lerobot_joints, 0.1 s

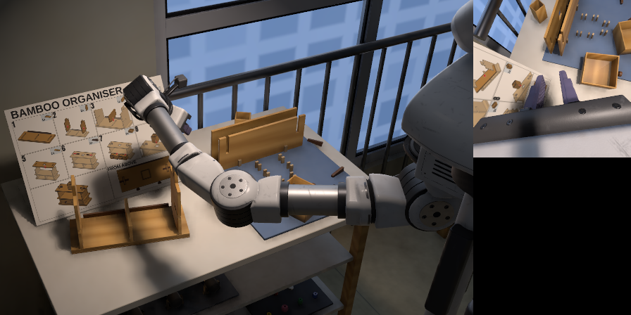R joints -42 80 71 62 72 83 63, 903 6 213, 12 -65 -75, -99 -17 -1, 26. Torso joints 625. Base. Camera -92 927 1081, 54 -61 -58, -74 -68 3
{"j1.pos": -42.2, "j2.pos": 80.4, "j3.pos": 70.6, "j4.pos": 61.7, "j5.pos": 71.6, "j6.pos": 82.7, "j7.pos": 63.0, "grip.pos": 24, "t1.pos": 625.0, "forward.pos": 0.0, "left.pos": 0.0, "turn_left.pos": 0.0}

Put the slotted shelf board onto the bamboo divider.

{"j1.pos": -34.8, "j2.pos": 80.7, "j3.pos": 70.8, "j4.pos": 55.6, "j5.pos": 70.2, "j6.pos": 85.2, "j7.pos": 68.9, "grip.pos": 24, "t1.pos": 625.0, "forward.pos": 0.2, "left.pos": 0.1, "turn_left.pos": 0.0}
